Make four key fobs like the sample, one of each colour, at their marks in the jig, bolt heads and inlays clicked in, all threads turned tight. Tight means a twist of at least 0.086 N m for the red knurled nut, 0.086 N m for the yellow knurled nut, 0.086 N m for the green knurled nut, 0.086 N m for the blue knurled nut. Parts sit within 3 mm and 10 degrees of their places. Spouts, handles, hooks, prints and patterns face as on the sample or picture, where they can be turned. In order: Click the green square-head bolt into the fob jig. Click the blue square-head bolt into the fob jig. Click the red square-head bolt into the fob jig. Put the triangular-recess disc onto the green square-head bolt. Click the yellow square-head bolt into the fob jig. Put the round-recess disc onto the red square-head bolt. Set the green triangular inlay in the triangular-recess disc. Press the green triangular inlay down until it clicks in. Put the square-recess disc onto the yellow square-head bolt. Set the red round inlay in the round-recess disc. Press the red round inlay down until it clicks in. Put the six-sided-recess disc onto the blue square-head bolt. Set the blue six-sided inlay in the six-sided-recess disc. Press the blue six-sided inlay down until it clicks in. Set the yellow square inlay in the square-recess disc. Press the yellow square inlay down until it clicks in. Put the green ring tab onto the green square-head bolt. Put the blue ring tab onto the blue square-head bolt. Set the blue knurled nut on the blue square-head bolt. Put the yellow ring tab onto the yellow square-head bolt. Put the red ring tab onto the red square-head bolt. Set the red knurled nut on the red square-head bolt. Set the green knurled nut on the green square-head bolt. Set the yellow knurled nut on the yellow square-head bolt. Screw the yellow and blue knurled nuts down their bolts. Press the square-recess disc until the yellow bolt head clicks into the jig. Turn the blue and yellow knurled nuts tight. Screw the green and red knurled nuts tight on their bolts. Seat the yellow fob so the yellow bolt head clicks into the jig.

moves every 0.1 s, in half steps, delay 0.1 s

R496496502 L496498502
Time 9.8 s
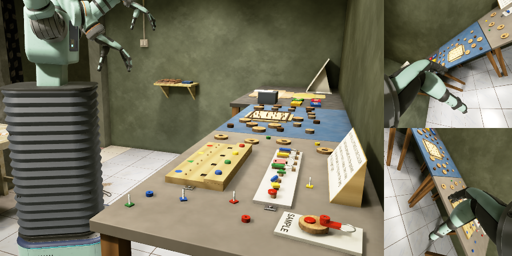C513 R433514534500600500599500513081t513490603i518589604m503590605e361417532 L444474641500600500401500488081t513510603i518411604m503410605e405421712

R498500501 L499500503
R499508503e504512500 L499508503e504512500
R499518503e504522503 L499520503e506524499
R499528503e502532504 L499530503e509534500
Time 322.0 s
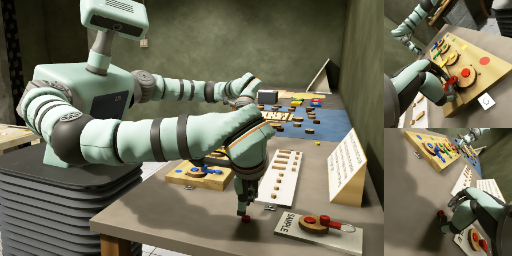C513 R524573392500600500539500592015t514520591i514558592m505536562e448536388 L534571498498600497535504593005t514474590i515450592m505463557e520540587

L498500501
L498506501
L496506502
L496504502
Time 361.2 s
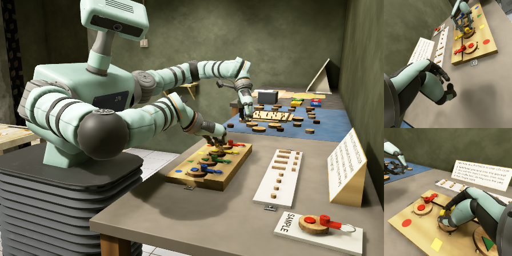C513 R519566485519578560597495477007t513523605i514549606m505537559e457535395 L546560531500600500477500597001t514471590i515450592m505463563e501520614

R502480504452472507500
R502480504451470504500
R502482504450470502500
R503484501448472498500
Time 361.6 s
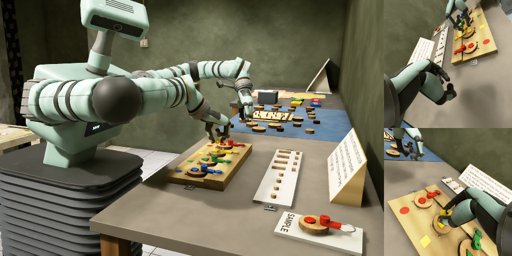C513 R520563484503596527600496503007t513523605i514549606m505537559e465517405 L546560531500600500477500597001t514471590i515450592m505463563e501520614

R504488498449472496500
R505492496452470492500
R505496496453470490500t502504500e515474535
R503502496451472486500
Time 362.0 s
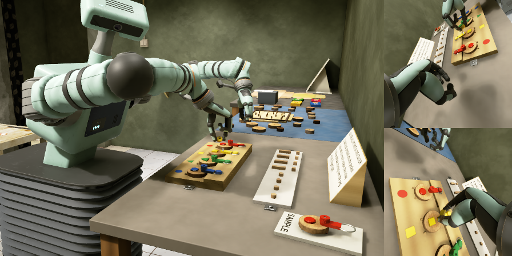C513 R521562483505599490597498526007t513523605i514549606m505537559e468509413 L546560531500600500477500597001t514471590i515450592m505463563e501520614

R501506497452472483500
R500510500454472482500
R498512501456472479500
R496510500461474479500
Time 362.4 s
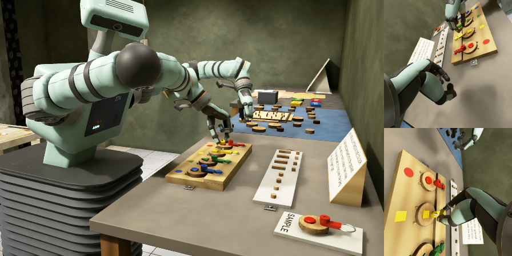C513 R522563482520590461590499544007t514524605i514549606m505537559e471506418 L546560531500600500477500597001t514471590i515450592m505463563e501520614

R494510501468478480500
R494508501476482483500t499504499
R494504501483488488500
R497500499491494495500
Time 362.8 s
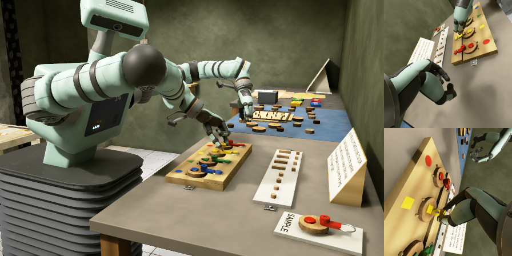C513 R523566481542572445580500560007t514524605i514549606m505537559e473507423 L546560531500600500477500597001t514471590i515450592m505463563e501520614

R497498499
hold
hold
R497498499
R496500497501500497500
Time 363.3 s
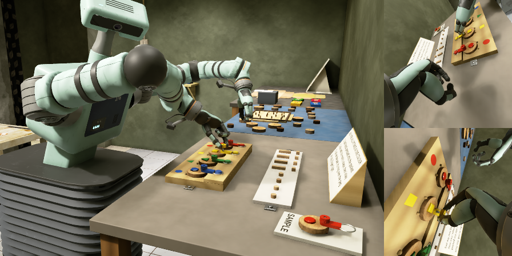C513 R523566481543571444579501562007t513524605i514550606m505537559e473507423 L546560531500600500477500597001t514471590i515450592m505463563e501520614

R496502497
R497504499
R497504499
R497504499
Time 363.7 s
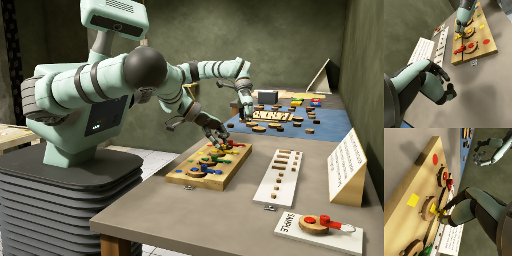C513 R523567481544570444579500562007t513524605i514550606m505537559e473508422 L546560531500600500477500597001t514471590i515450592m505463563e501520614

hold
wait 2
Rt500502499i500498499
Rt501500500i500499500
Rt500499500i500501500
